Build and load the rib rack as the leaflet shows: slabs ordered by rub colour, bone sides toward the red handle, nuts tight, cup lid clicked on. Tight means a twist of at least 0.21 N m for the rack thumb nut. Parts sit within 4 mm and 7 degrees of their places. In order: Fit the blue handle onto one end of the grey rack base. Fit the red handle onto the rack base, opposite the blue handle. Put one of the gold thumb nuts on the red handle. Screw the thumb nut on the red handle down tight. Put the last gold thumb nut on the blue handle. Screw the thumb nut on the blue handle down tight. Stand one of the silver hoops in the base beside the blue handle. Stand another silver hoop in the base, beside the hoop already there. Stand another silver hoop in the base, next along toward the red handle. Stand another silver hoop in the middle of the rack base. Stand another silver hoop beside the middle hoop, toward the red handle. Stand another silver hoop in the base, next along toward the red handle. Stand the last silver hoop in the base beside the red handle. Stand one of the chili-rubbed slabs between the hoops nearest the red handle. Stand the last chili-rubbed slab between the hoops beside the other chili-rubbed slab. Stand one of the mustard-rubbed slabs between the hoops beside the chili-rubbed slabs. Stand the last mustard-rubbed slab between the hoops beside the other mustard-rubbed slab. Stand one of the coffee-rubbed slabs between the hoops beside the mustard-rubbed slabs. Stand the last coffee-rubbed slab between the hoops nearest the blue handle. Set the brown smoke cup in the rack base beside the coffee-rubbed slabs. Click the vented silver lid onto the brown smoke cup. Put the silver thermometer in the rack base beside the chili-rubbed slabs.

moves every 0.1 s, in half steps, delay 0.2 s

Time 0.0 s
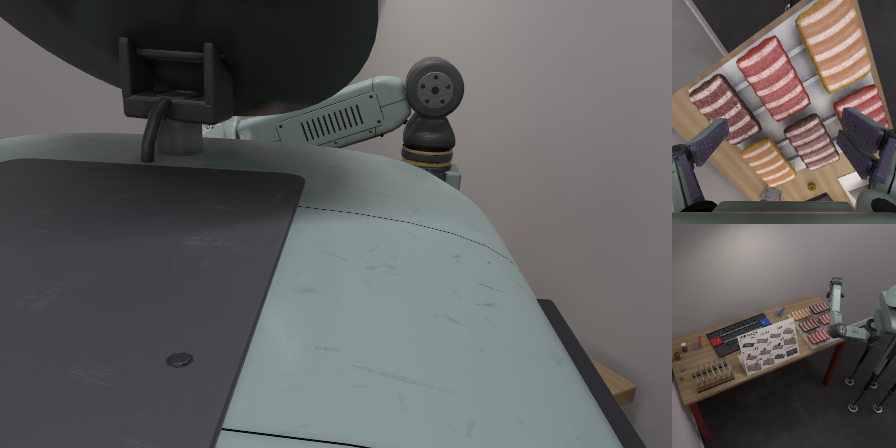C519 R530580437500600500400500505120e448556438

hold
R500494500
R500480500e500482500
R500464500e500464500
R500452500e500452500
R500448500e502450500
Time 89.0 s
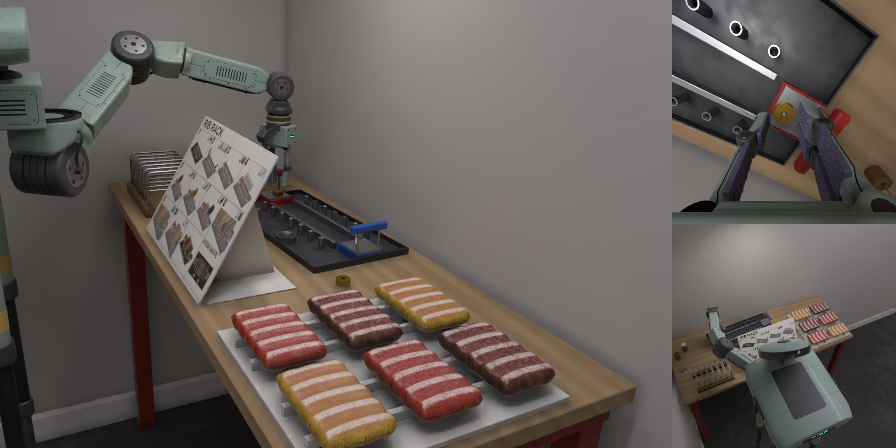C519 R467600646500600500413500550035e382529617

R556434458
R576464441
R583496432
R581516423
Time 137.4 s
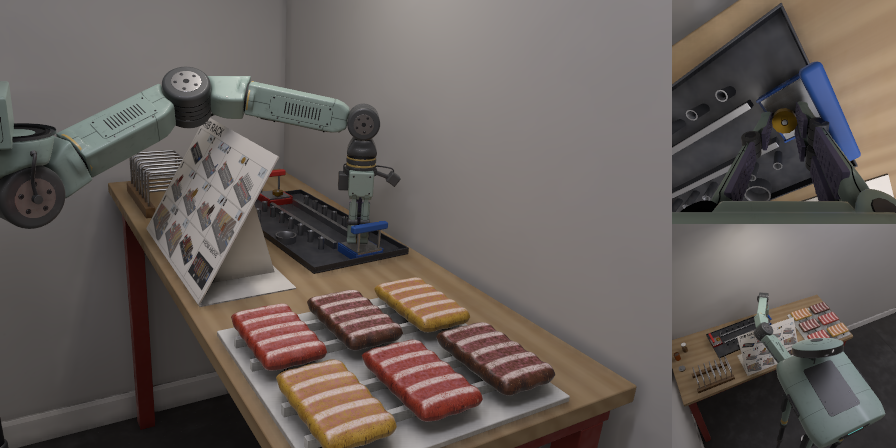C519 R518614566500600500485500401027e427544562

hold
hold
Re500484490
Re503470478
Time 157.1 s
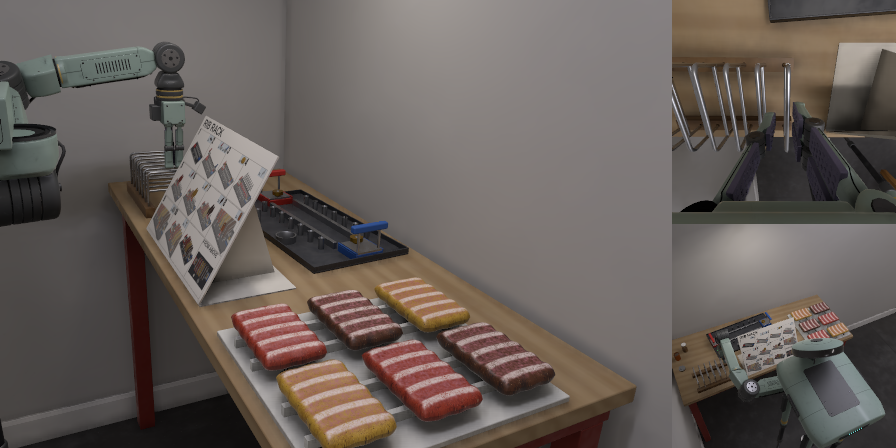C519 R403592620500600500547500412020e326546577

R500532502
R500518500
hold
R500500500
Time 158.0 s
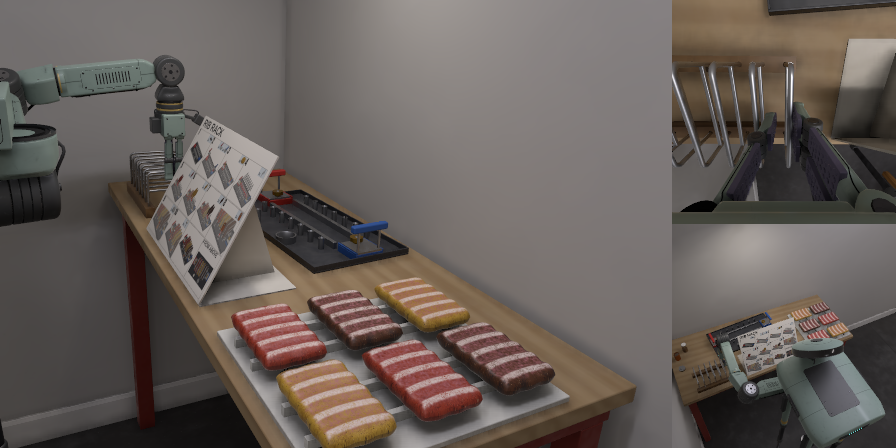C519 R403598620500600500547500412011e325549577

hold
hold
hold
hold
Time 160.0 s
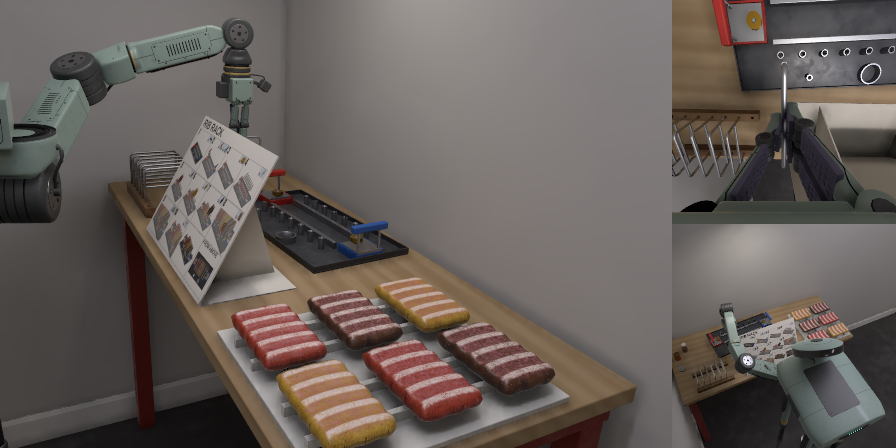C519 R450575617499600499549499413004e373540585

R605508493502498499500
R598506493
R582504493
R548502495
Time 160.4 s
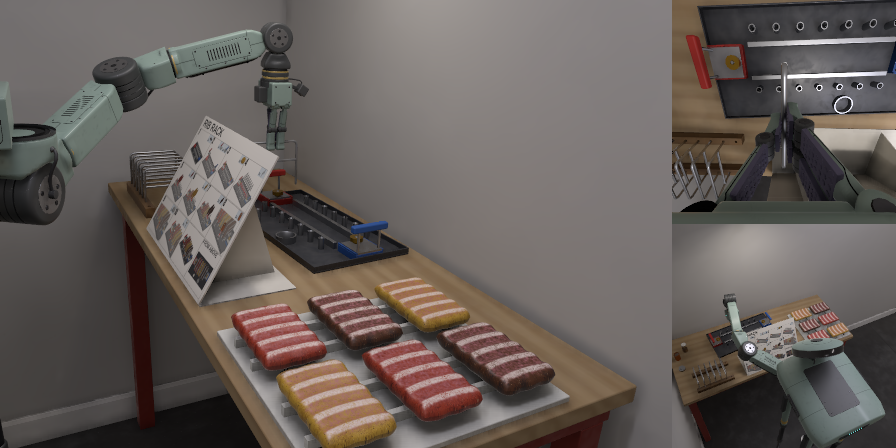C519 R472577615499600499550500413004e395542581

R516502500
hold
hold
hold
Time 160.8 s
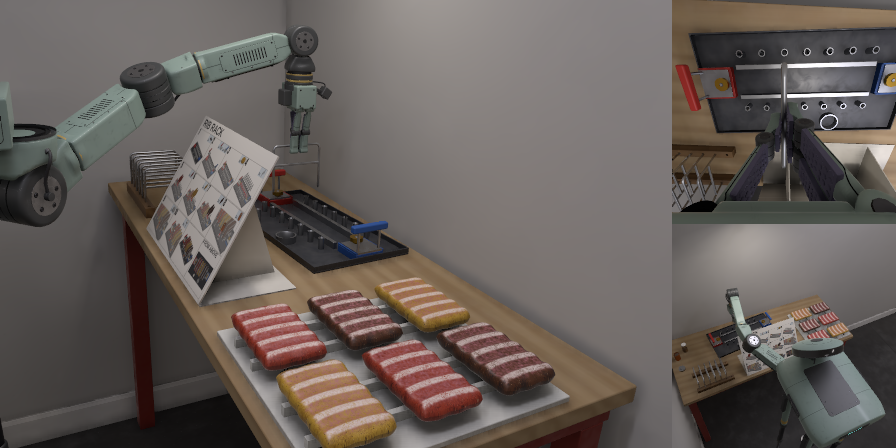C519 R481577614500600500550500413004e402543579

hold
R500500500
Re500480492
Re499466485
Re500464484
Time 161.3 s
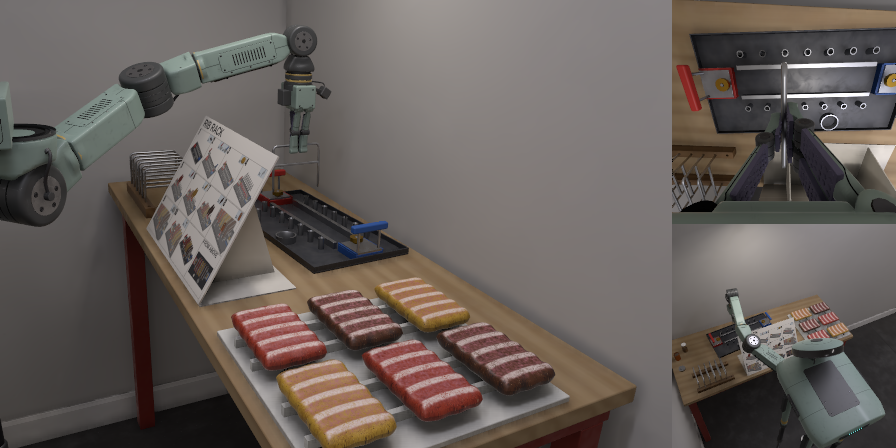C519 R481577614500600500550500413004e402542578

Re500464482
Re503468480
Re505470481
hold
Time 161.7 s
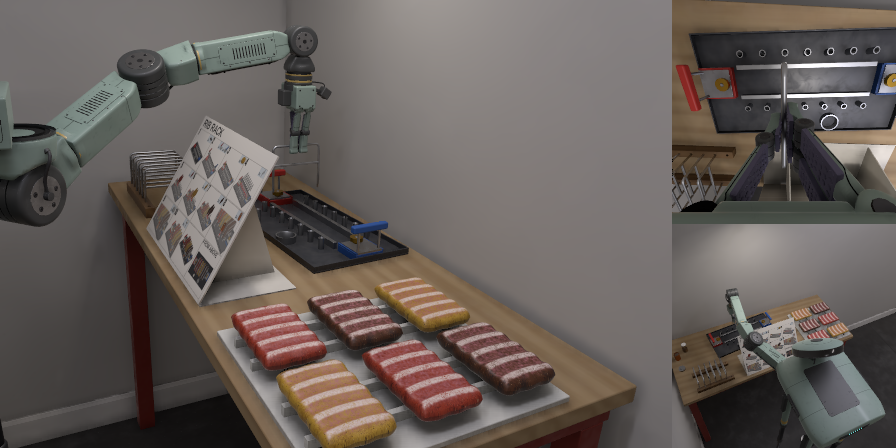C519 R481577615500600500550500413004e402534574

hold
hold
hold
hold
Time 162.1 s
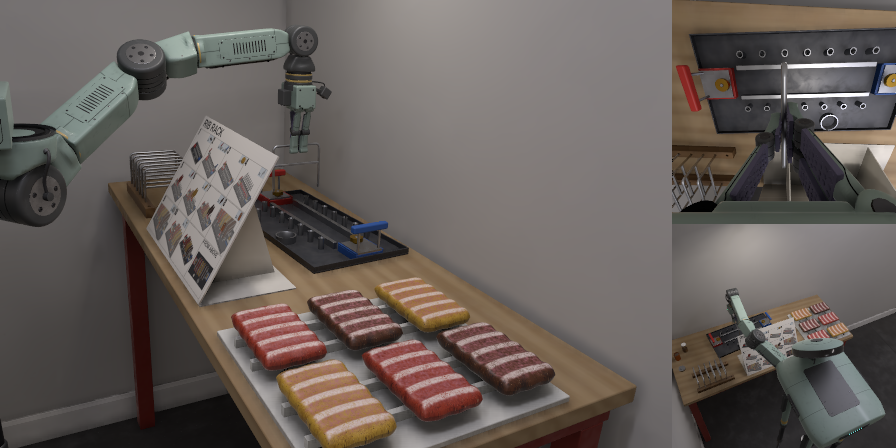C519 R481577615500600500550500413004e402532573

R515502481
R539508452500498500500
R557514427
R566516417500498500500
R566516415
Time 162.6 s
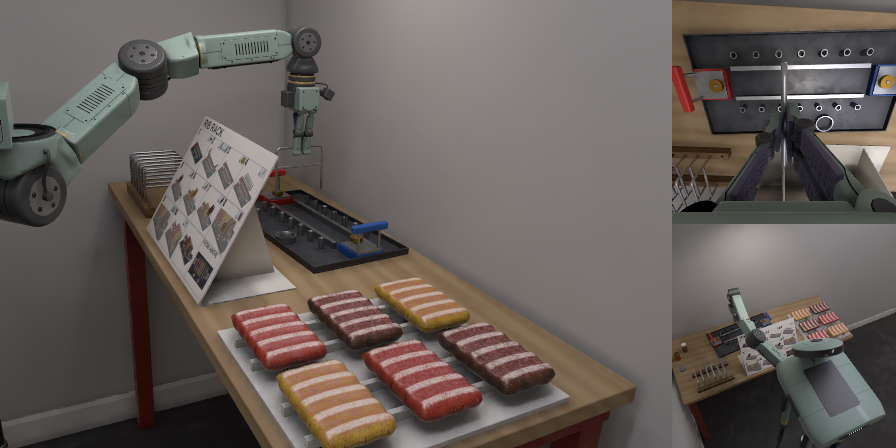C519 R486578608500600500551500414004e406532571

R567516413498498500500
R569516412
R568518416500498500500
R556526429
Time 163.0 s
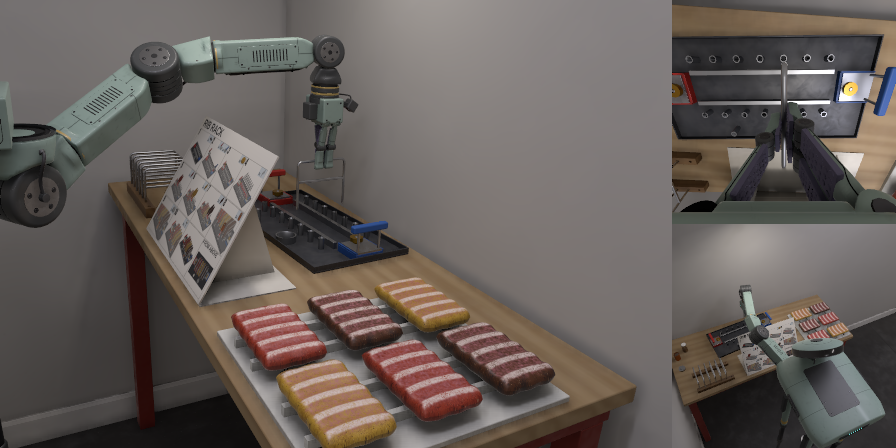C519 R500582590500600499552500414004e415534566

R539536450500498500500
R521532474
hold
hold
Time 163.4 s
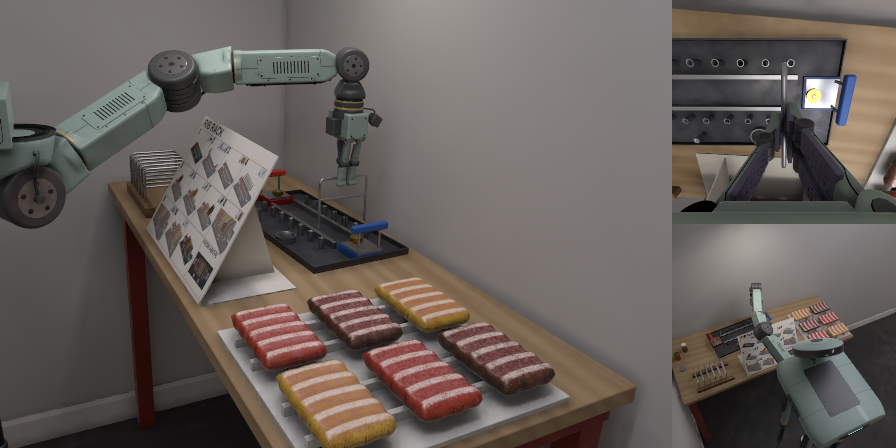C519 R511589576499600500553500415004e423537562

hold
hold
R500504500
R500508500
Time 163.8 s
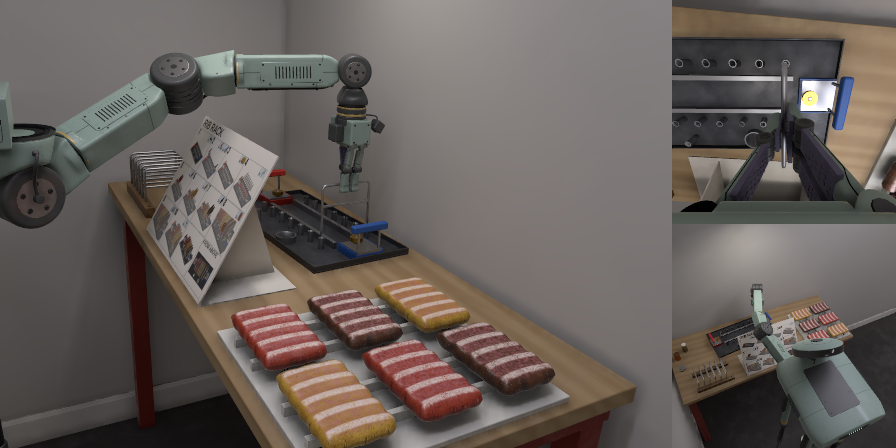C519 R511589576499600500553500415004e423537562

R500510500
R500510500
R500512500
R500512500
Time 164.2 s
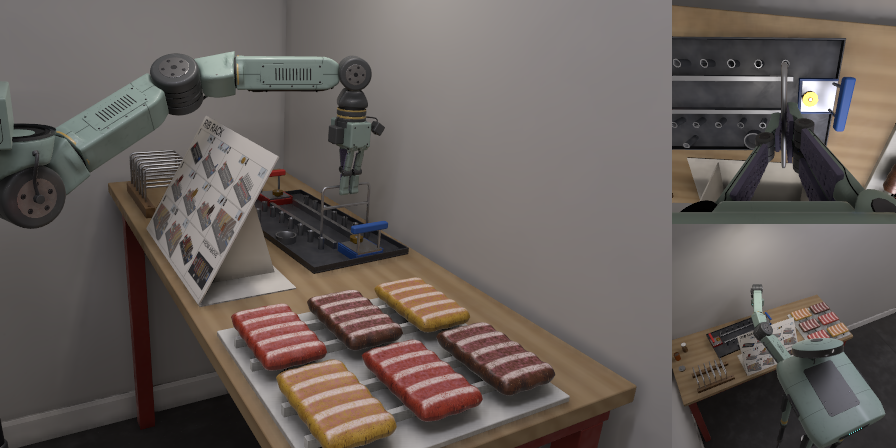C519 R511591576499600500553500415004e422537562

R500512500
R498512500
R498512500
R500510500
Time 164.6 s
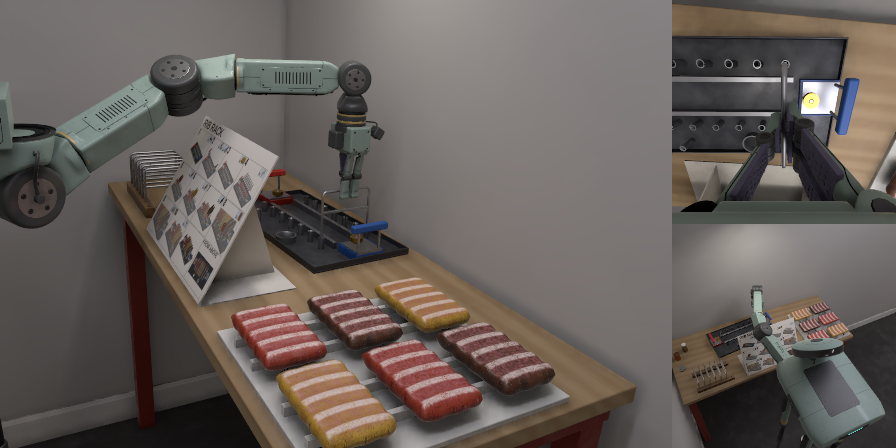C519 R511593576499600500553500415004e422538563

R500510500
R500512500
R500510500
R500510500
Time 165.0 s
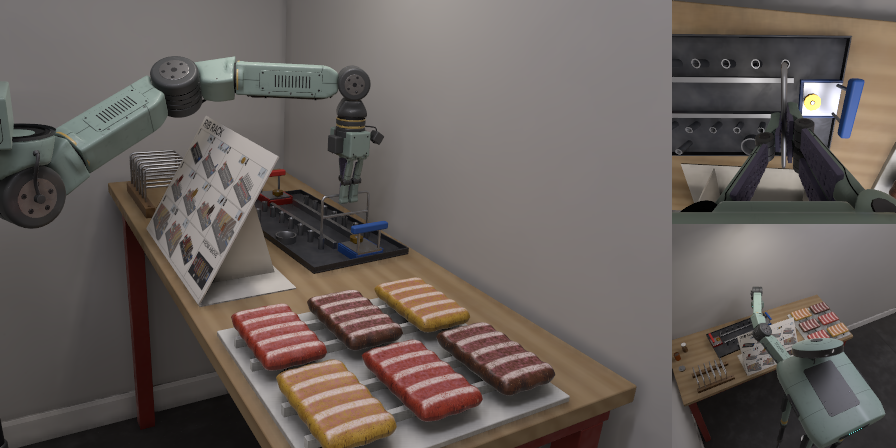C519 R511596576499600499553500415004e422539564

hold
hold
R500502500500500500514
R500504500
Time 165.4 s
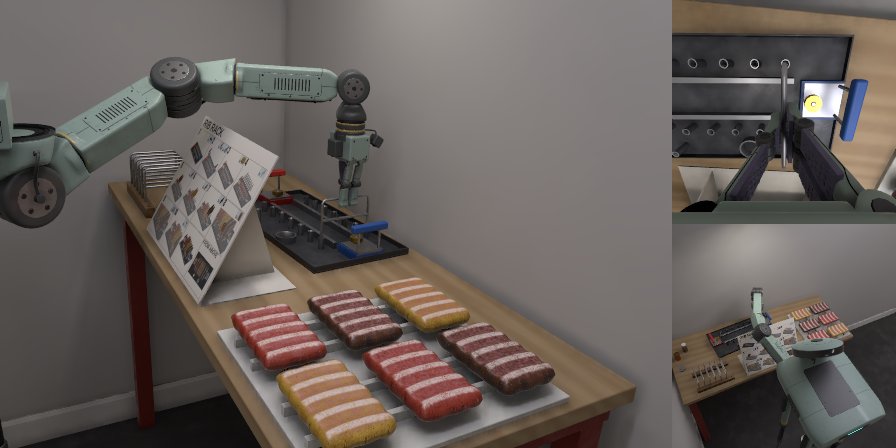C519 R511597576500600500553500415004e422539564

hold
R500500500
hold
hold
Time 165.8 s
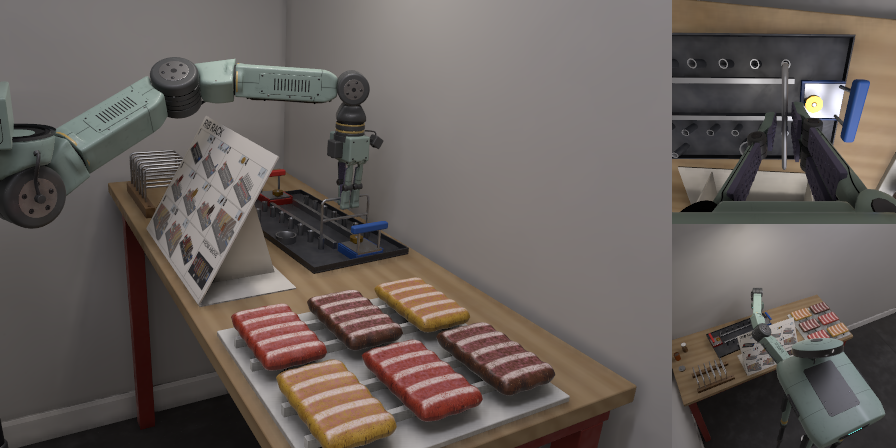C519 R511598576500600500553500415020e421539564

R500494500
R500472500
R498444500
R494422501500502500500
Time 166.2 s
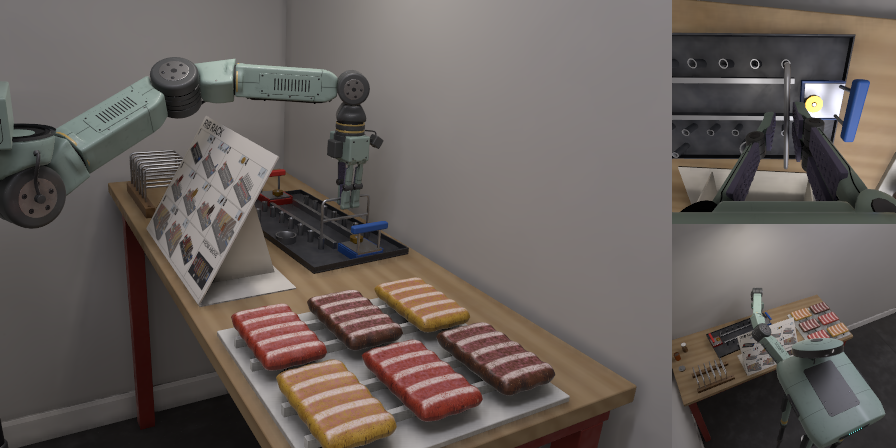C519 R511597576500600500553500415020e422539564

R484416500500504500500
R458420502500506500500
R433434504500506500500
R414460508500506502500
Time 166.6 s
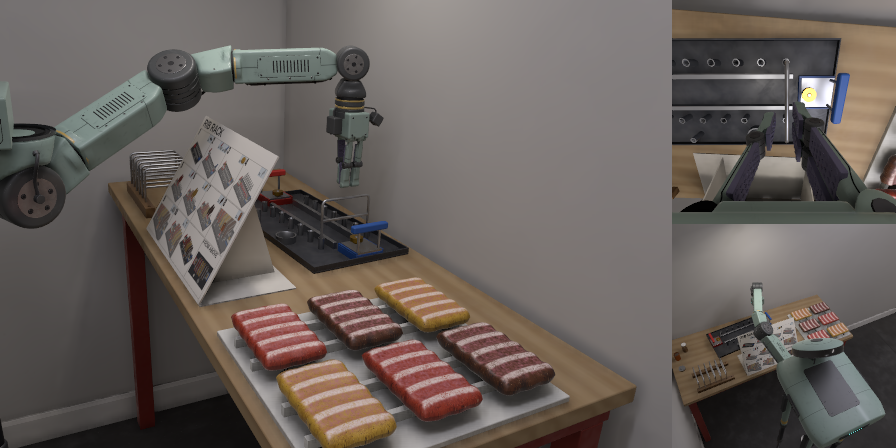C519 R507579576500600500551500414020e418532562

R403486507500506502500
R405514508500506500500
R416530506
R442546502498502501500
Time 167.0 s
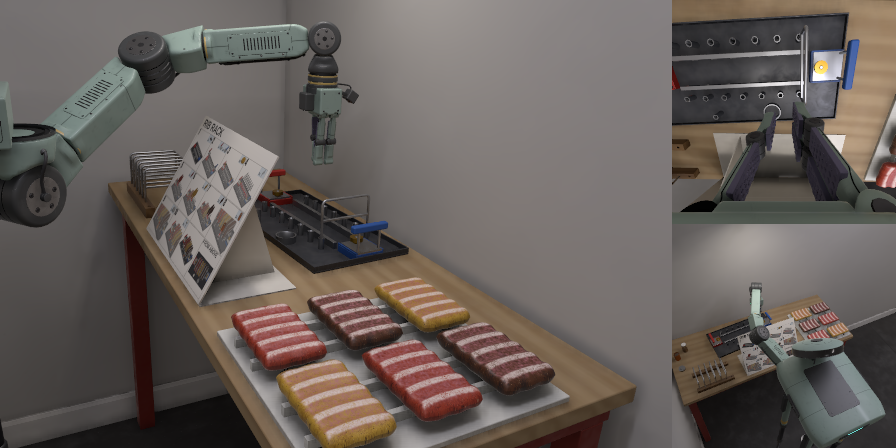C519 R490574577500600500547500412020e398527571

R471550501
R492534500
hold
R498500500
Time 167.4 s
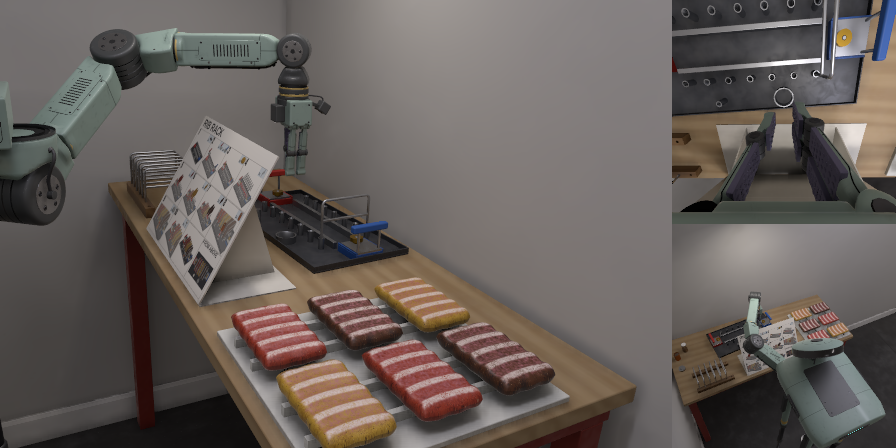C519 R480583578500600500546500411020e389528575

hold
hold
B500504500
B500511500
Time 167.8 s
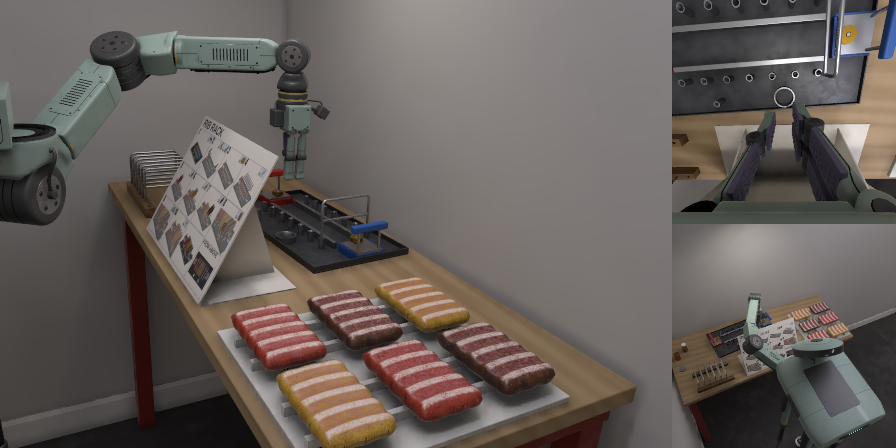C519 R480583578500600500546500411020e389529575

B500518500
B500524500
B500530500
B500535500
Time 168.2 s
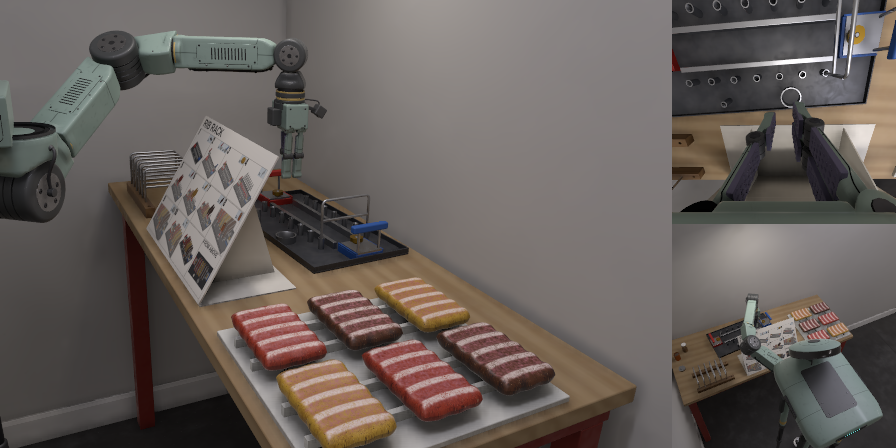C519 R476583585500600500546500411020e387529581

B499539500
B499540500
B500541500
B500541500
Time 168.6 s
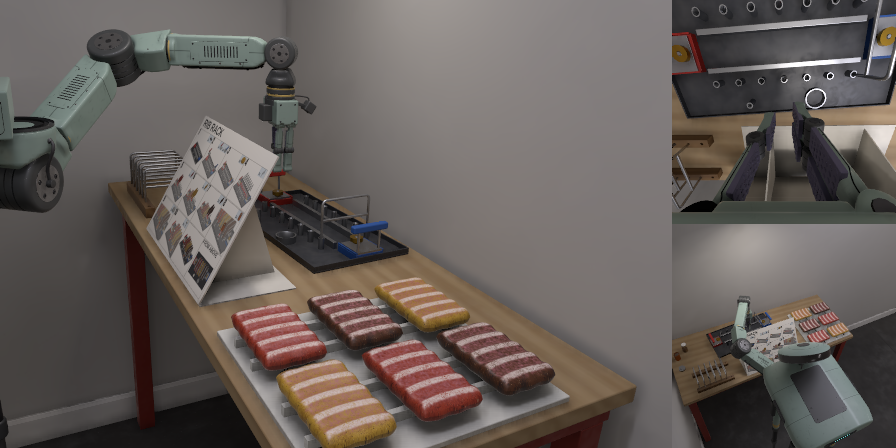C519 R469583600500600500546500411020e380529596

B500539500
B500537499
B500533499
B500528500
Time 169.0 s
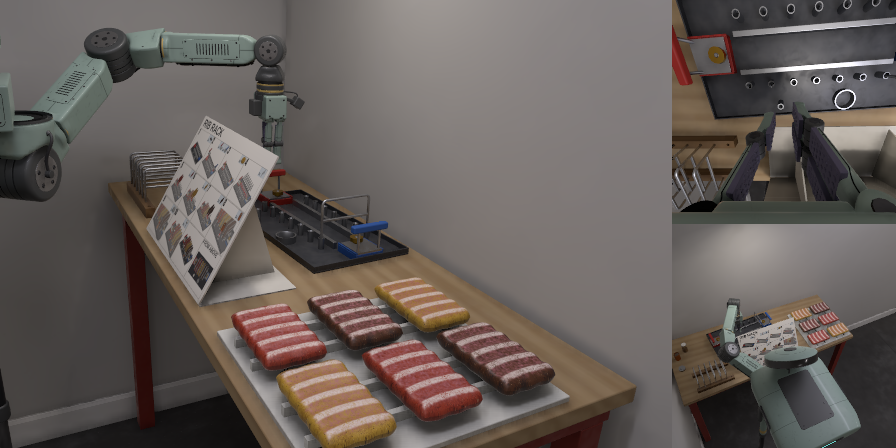C519 R463583613500600500546500411020e373529611

B500522500
R500500498 B500516500
B499509500
hold
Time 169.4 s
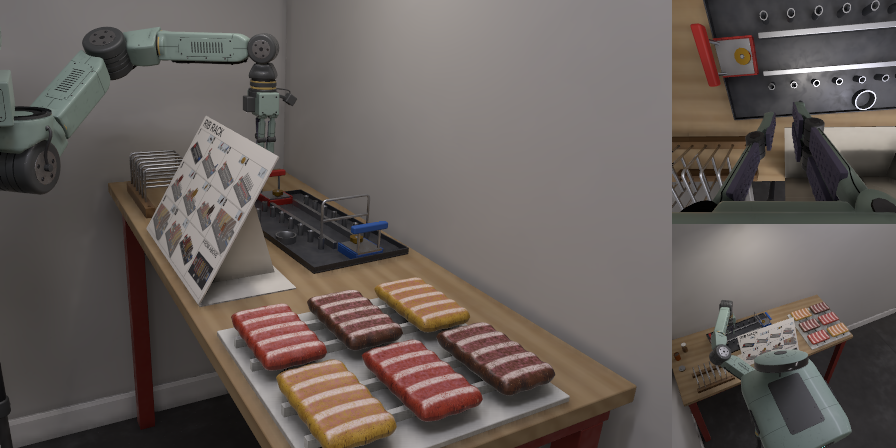C519 R459583622500600499546500411020e369529620

hold
hold
hold
hold
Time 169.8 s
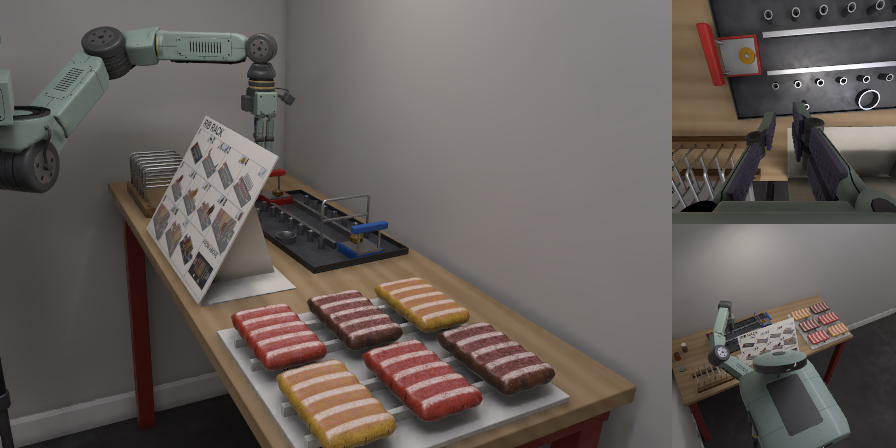C519 R458583623500600500546500411020e368529620

hold
R467504502e467512517
R433510506e436532536
R409512509e417550546
R403512509e414566547
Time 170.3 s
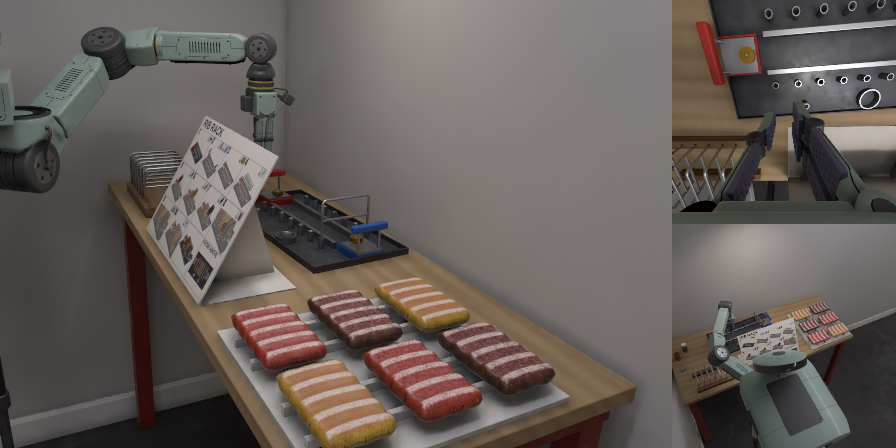C519 R454584623500600500546500411020e361532624

R399512510e409562537
R397512510e405540518
R397512510500498502500e401520502
R397512508
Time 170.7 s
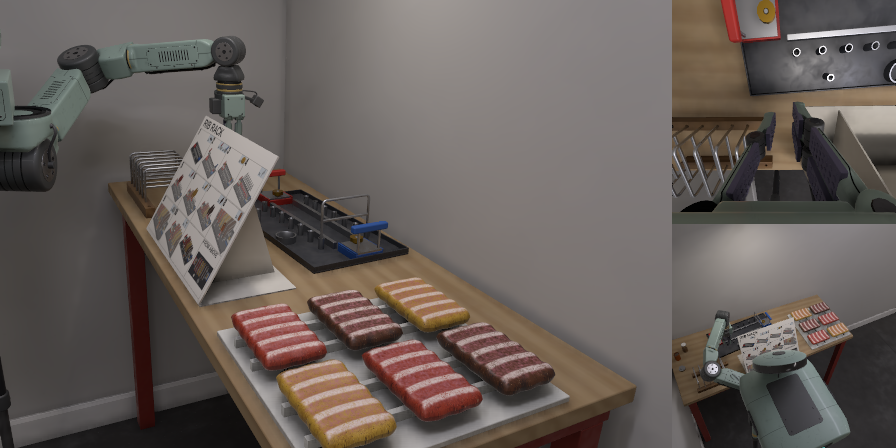C519 R433586625501600500546500411020e341543631

R399514508
R399514508
R407512508e410504472
R424510506e425500471
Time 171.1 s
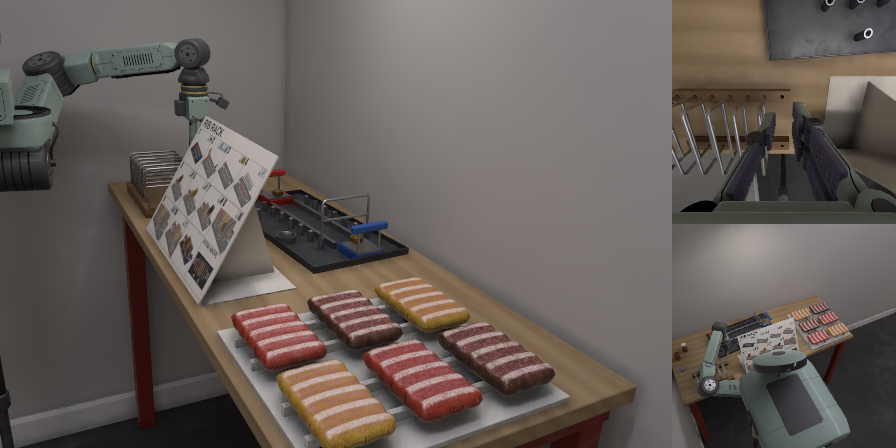C519 R409589627501600500547500412020e320546629

R454506503
hold
hold
hold
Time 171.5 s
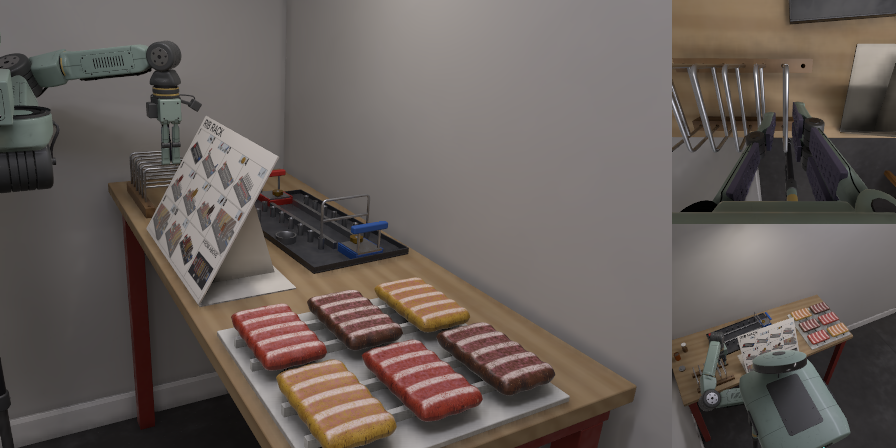C519 R399590628500600500547500411020e310547625

R500514502
R500530502
R500538500
R500534500
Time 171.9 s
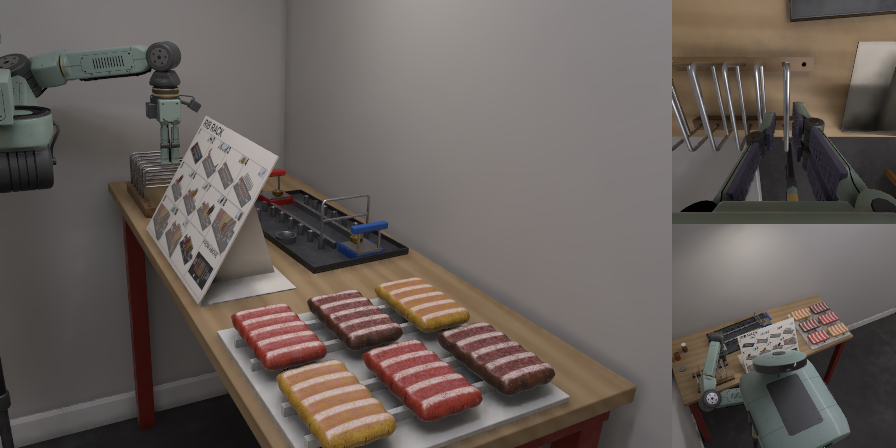C519 R399593628500600500547500412020e310548625

R500520500
hold
hold
R500500500500500500480
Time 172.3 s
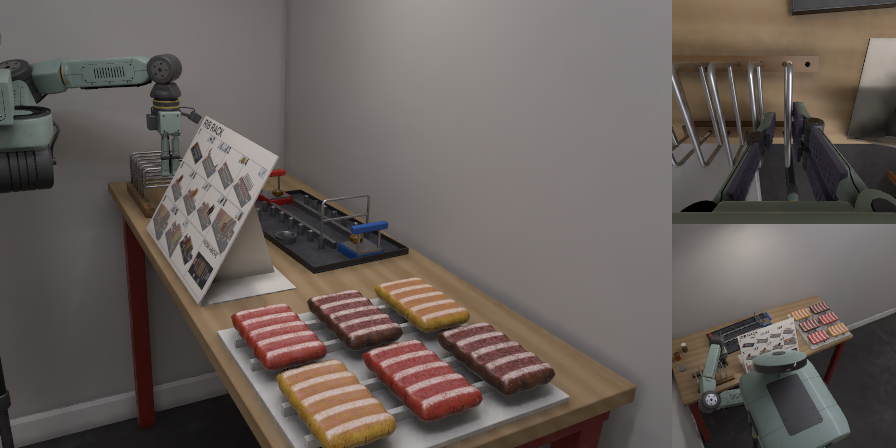C519 R399598628500600500547500412020e310550626

hold
hold
hold
hold
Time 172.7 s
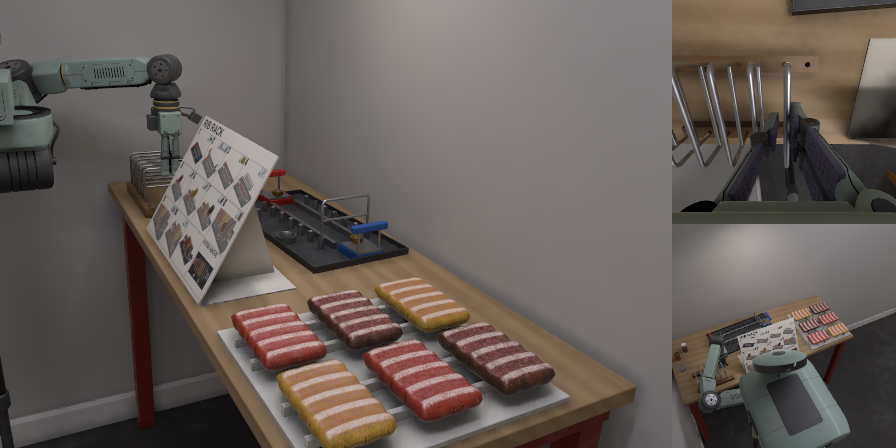C519 R399598628500600500547500412005e310550626

hold
hold
hold
hold
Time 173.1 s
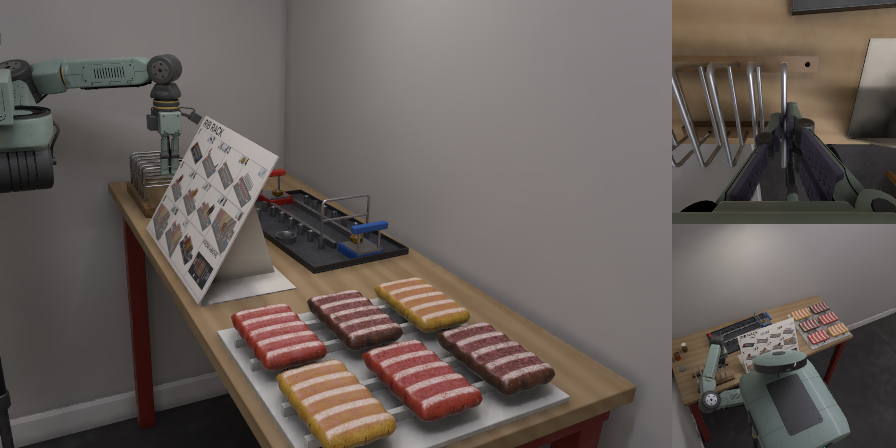C519 R399598628500600500547500412004e310550626

hold
R500472500
R500440500500506500500
R504416499500530500500
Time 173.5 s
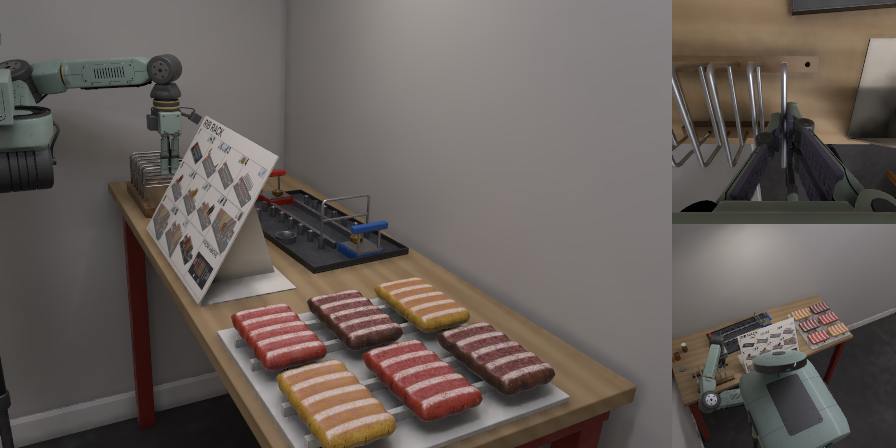C519 R399597628500600500547500412004e310549625

R511412498500558500500
R527422500500576500500
R542436498500584500500
R556466497502584500500e563482513
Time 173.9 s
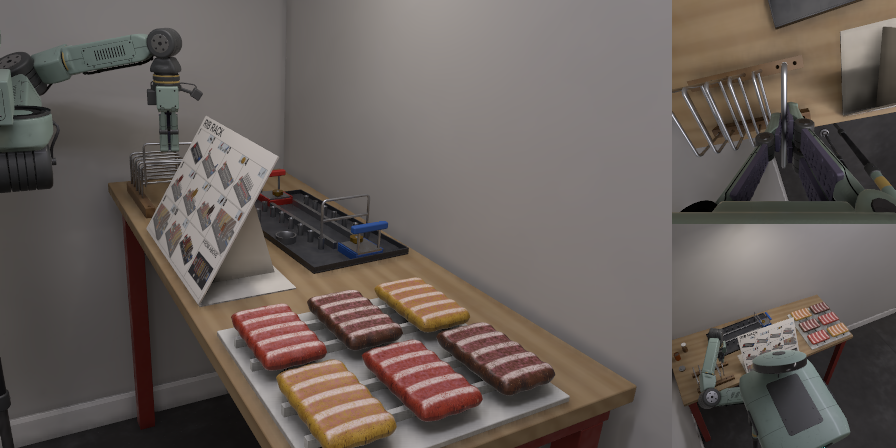C519 R401579628500600500512500401004e315545627

R569488496502586500500e567486512
R581510495500584500500e581510522
R592528496500584500500e585514521
R597542497500582498500e583508514
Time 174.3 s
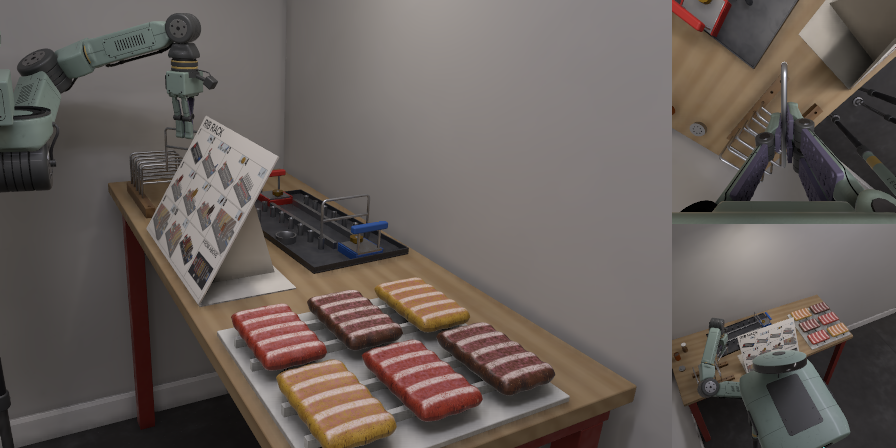C519 R416575627499600500451500413004e331545630

R598548495500578498500e585520513
R600552496500576498500e590534512
R596554497500572498500
R573556495500554498500e561528503
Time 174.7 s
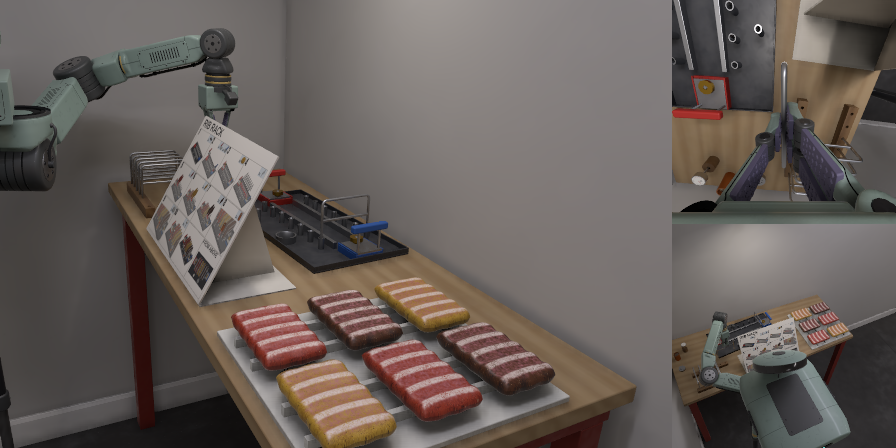C519 R439586626499600500408499461004e350549633

R544552496500532498500e527504498
R520534501500516498500e507494498
hold
R500502500500500498500
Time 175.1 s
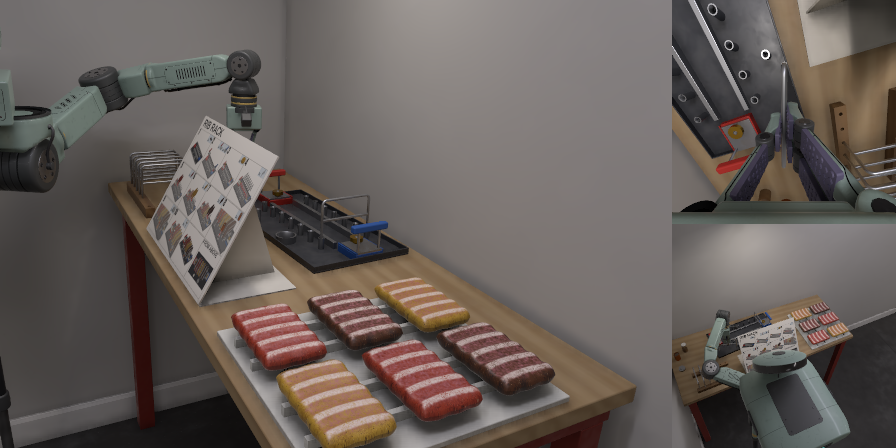C519 R447594626499600500402499481004e360551633

hold
hold
Re494470490
Re489440479
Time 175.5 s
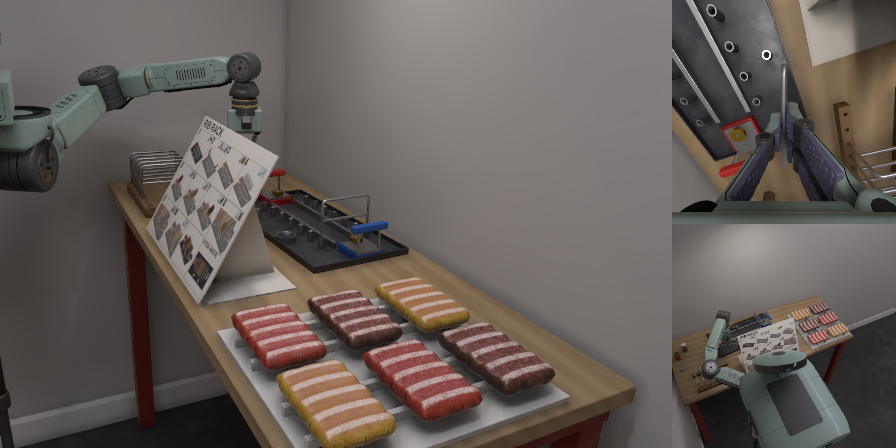C519 R448595626500600500402500481004e359551633

Re488428472
Re491430469
Re496432466
Re498438465
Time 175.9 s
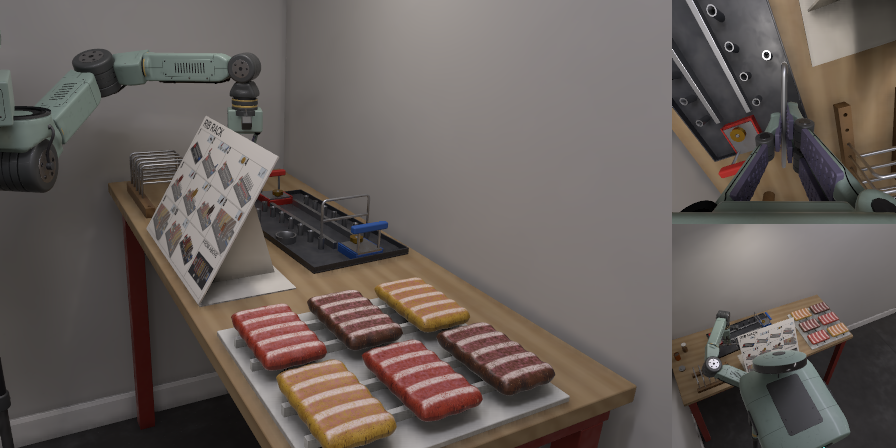C519 R448595626500600500402500481004e357538628

Re500458475
hold
hold
hold
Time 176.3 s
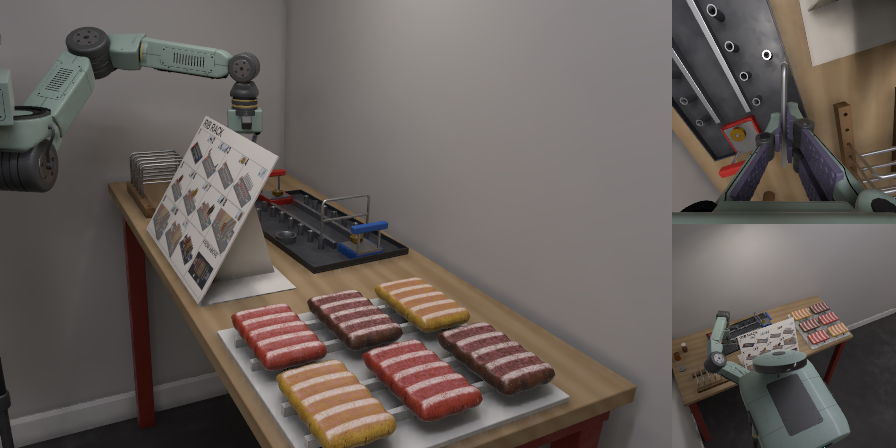C519 R448595626500600500402500481004e357529623

R500490500500494500500
R502470499500480500500
R505454495500468500500
R513454491500464500500
R522460487500462500500
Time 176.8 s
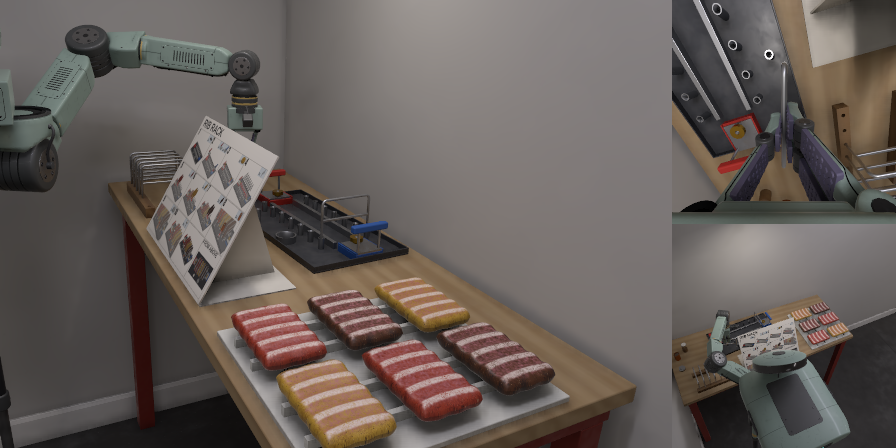C519 R448591626500600500404500472004e357527622

R527468482500464500500
R530476478500464500500
R530484478500464500500
R530490478500462500500
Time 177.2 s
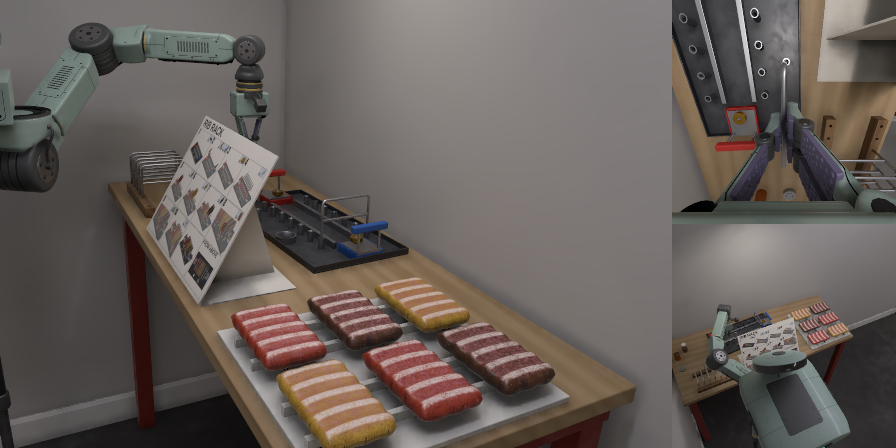C519 R452583622500600500415500447004e363527621

R530494478500462500500
R532496477500462500500
R535498476500462500500
R539500475500464500500
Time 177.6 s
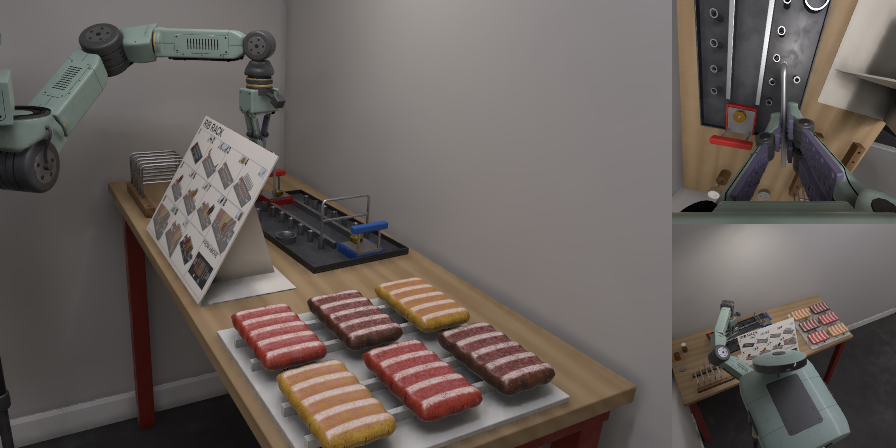C519 R459581618500600500433500426004e370527619

R542504471500464500500
R545506468500464500500
R545508468502462499500
R547508468502462499500
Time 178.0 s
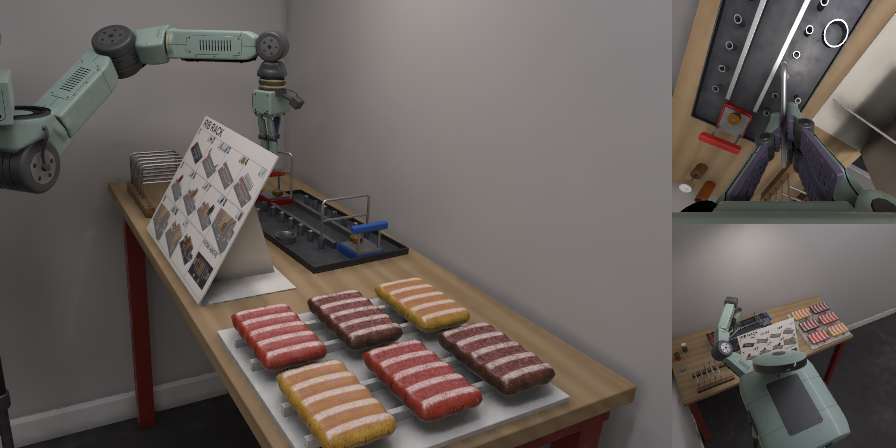C519 R469582611499600499459499409004e379528615

R547508466500464498500
R547510466500464500500
R549510467500462500500
R549510467500462500500
